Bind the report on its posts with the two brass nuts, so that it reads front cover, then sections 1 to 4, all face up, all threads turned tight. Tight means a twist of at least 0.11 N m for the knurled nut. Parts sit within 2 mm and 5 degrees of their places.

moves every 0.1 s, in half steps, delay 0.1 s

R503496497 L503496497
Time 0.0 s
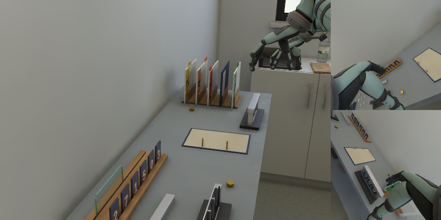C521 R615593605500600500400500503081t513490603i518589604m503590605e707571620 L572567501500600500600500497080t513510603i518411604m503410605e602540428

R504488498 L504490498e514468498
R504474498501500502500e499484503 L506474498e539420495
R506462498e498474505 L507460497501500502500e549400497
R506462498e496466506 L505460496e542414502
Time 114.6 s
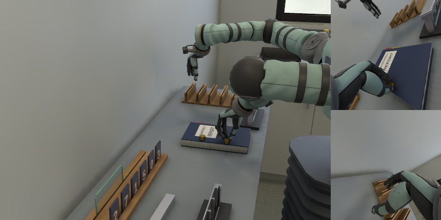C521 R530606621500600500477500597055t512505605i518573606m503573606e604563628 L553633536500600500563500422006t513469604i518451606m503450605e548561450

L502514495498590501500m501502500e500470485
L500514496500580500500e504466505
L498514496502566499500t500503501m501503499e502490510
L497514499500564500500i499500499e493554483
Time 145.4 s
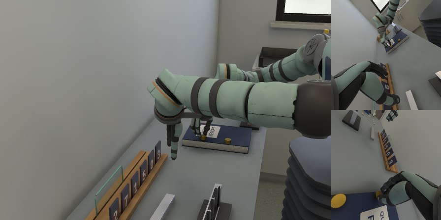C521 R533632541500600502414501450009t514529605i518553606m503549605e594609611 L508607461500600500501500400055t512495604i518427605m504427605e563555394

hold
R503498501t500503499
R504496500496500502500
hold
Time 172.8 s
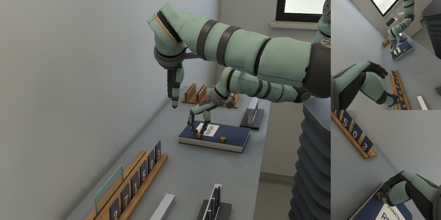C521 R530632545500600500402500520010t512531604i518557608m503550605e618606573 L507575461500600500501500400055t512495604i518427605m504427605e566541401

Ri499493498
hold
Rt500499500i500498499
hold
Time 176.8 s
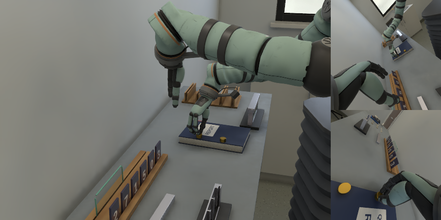C521 R530633545500600500412500452005t511529604i518546604m504549605e612594595 L508574461500600500501500400055t512495604i518427605m504427605e566541401

R504516500500608500500t503501501i501512504
R504516498500602500500i501513503
R504504498500564500500t502500500i501513503
R504494498i501514503
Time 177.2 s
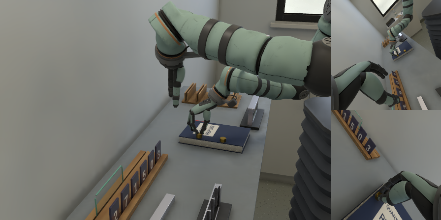C521 R531632545499600499402500518006t514531605i518548605m503550606e618605575 L508575461500600500501500400055t512495604i518427605m504427605e566541401

R501494502502504499500i501510502
Rt499499500i500495499
R504494500i499491498
hold
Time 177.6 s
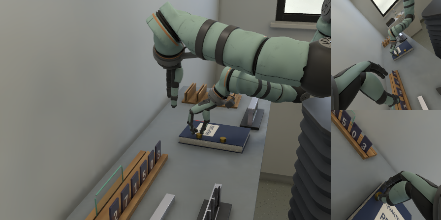C521 R530632545500600500402500520008t514530605i518553607m503549605e618606574 L507575461500600500501500400055t512495604i518427605m504427605e567541401

hold
hold
R500498500500456500500
R500496500499410498500
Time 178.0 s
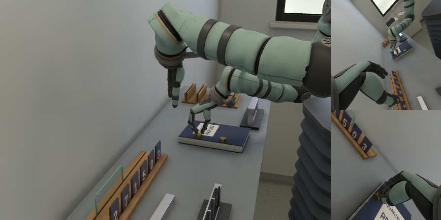C521 R530632544500600500400500506007t513530605i517550606m503549605e618604578 L508575461500600500501500400055t512495604i518427605m504427605e567541401

R503496501499396498500
R503496503498394501500
R503496503497394499500e450438568
R501496502497396499500
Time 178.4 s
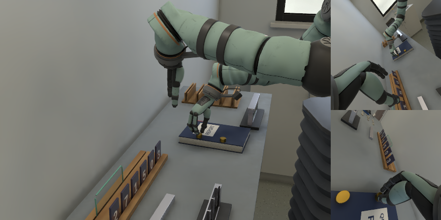C521 R531632545500600501426501432007t513530605i517550606m503549605e609591598 L508574462500600500501500400055t512495604i518427605m504427605e567541401

R500496500497394499500e437456509
R501494502499394498500
R503494501498394501500
R503496501498394501500
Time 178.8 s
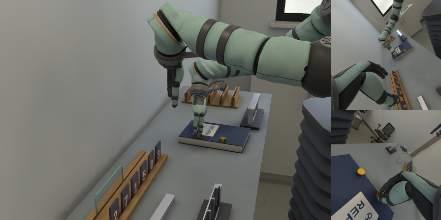C521 R531632545500600500497500400007t513530605i517550606m503549605e595582597 L507575461500600500501500400055t512495604i518427605m504427605e567541401

R501496502499394498500
R500496500501394497500
R502498499500394500500
R502500499500402500500
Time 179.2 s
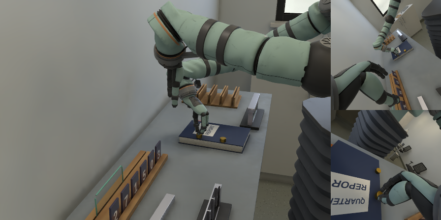C521 R531632545500600499570499429007t513530605i517550606m503549605e579575584 L507575461500600500501500400055t512495604i518427605m504427605e567541401

R503506501502440499500
R503512501503482501500
R503514503503522501500m500501501
R503518503500554500500t499500499
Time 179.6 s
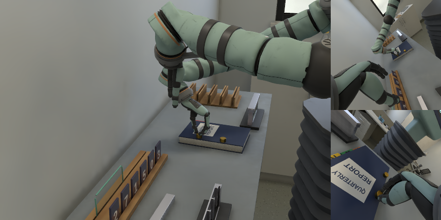C521 R531633545500600500582500443006t513529605i517548605m504547604e576573579 L508574461500600500501500400055t512495604i518427605m504427605e567541401

R502518504500582500500
R502518504502604499500m500504502
R503518503500612500500i501502501e582548561
R503516503500612500500t499502500m500506503e587548553
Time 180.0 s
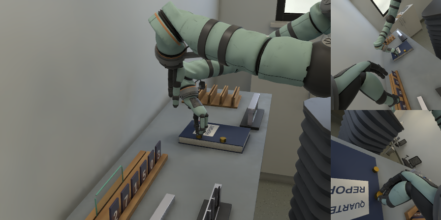C521 R530633544500600500524500403006t512528604i518547604m504546604e589580592 L508575461500600500501500400055t512495604i518427605m504427605e566541401

R503516503500612500500i501504501e585542543
R504516500500612500500m499507503e580538532
R504516500500612500500t501503500i500505502e574540512
R504516500497612499500m499508504e568550487
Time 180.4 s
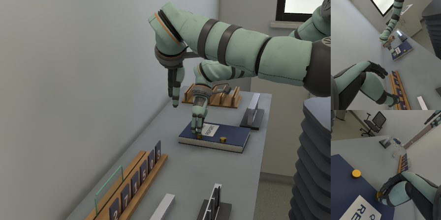C521 R530633545500600501442501419007t511529604i518550605m503547603e605588600 L508574461500600500501500400055t512495604i518427605m504427605e566541401

R504516498497612499500e563562454
R503516497498612501500t503502499i500498499e556570420
R501516497500614500500m500508505e545570395
R502514499500606500500t504502500
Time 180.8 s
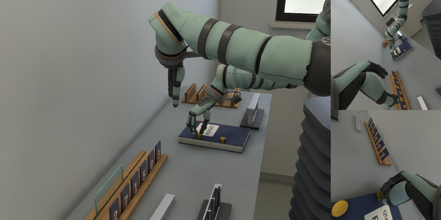C521 R530633545500600500400500490007t511529604i518550606m503547604e616601584 L508574461500600500501500400055t512495604i518427605m504427605e566541401

R504502498498566501500t504502500m500509505
R503492497498524501500t504502500
R502492499t501500500m500508504
Rt499499500m500501500
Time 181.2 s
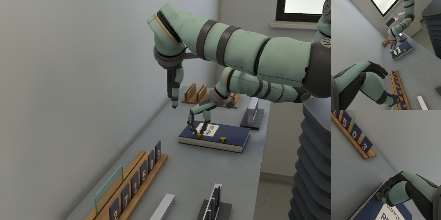C521 R530632545500600500402500520009t514531604i518550605m503555608e618606574 L507575461500600500501500400055t512495604i518427605m504427605e566541401

R505496502500500500500m500495497
Rm500494497
R502496499500492500500
R502496499500454500500
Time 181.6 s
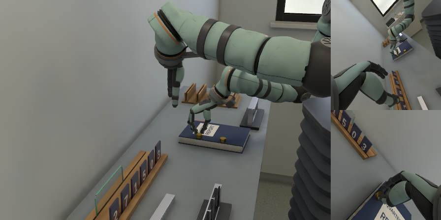C521 R531632545500600500402500517007t513530604i518550605m503550606e618605574 L508574461500600500501500400055t512495604i518427605m504427605e567541401

R503496501500414500500
R503498503499398498500
R502498504499394498500
R501496502497392499500e449436565
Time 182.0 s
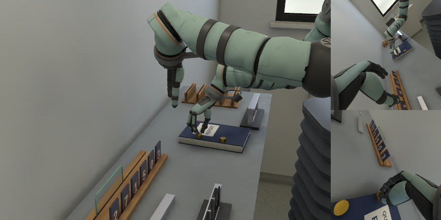C521 R531632545500600501415501448007t513530604i518550605m503550606e612594595 L508575461500600500501500400055t512495604i518427605m504427605e567541401

R501496502497394499500
R500496500498394501500e436456507
R500494500498394501500
R503494501499392498500
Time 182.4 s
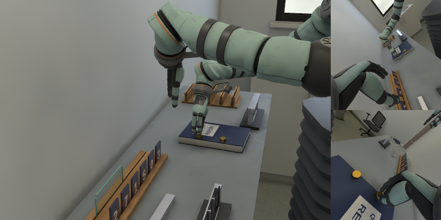C521 R531632545499600500479500402007t513530604i518550605m503550606e599584599 L508575461500600500501500400055t512495604i518427605m504427605e567541401

R501496502499392498500
R501496502499394498500
R502496499500394500500
R502498499500392500500
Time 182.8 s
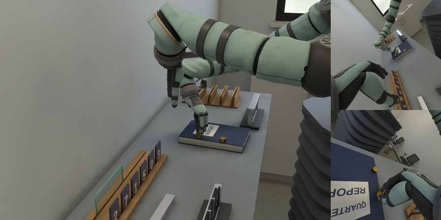C521 R531632545500600499557500418007t513530604i518550605m503550606e582576587 L507575461500600500501500400055t512495604i518427605m504427605e567541401

R503500501502400499500
R502506499502438499500
R502512499502482499500
R503514503503522501500i499499500
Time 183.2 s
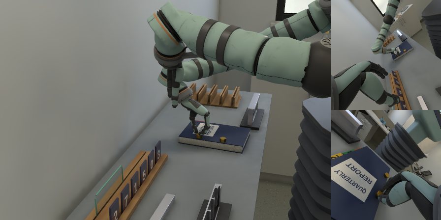C521 R531633545500600499588499452006t513530604i518549605m504548604e574572577 L508574461500600500501500400055t512495604i518427605m504427605e567541401

R502516504501554502500
R502518504500584500500
R501518502500604500500t499500500m500503502e567546563
R501518502500612500500i500501501m500504503
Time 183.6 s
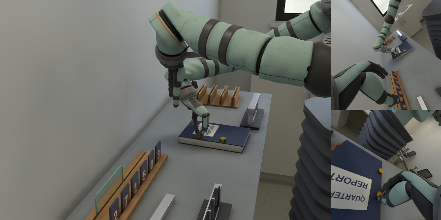C521 R531633545499600500547500412006t513529604i518548605m504546604e584578588 L508574461500600500501500400055t512495604i518427605m504427605e567541401

R501518502500614500500m500505503
R503518501500614500500i500502501m500506503
R503518501499614498500e583540533
R503518501499614498500t499502500i500503501m500507503e578544511
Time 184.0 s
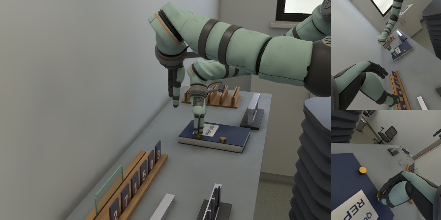C521 R530633545500600500462500407005t513528604i518547605m504546604e601585599 L508575461500600500501500400055t512495604i518427605m504427605e566541401

R504516500500614500500i500504501m500508504e571550488
R504516500500614500500m499509504e565562458
R504516498498614501500i500504501e557572424
R504516498498616501500i500504501m499509504e547572394
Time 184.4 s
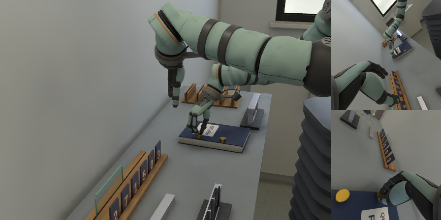C521 R530633545500600500405500469006t511529604i518548605m503547604e614598591 L508575461500600500501500400055t512495604i518427605m504427605e566541401

R503512501500608500500i500504502m500509505e532558380
R503502501500566500500t502501501i500502501m500509505
R503492501500524500500i500498500m500509505
R503492501t501500500i500497499
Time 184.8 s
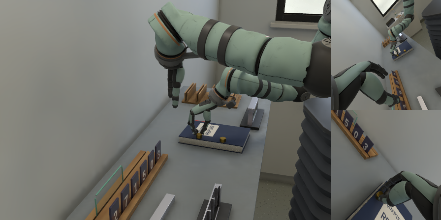C521 R531632545500600500402500519009t512530605i518552606m503552607e618605574 L507575461500600500501500400055t512495604i518427605m504427605e566541401

R503494503t500499499m500504501
Rm500495497
Rt500499500m500493497
hold
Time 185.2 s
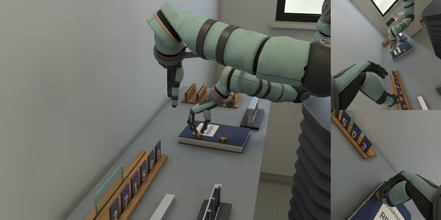C521 R531632545500600500402500520008t512530604i518549606m503552606e618606574 L508574461500600500501500400055t512495604i518427605m504427605e567541401

hold
R497498499500452500500
R497498499500404500500
R503498501499390498500
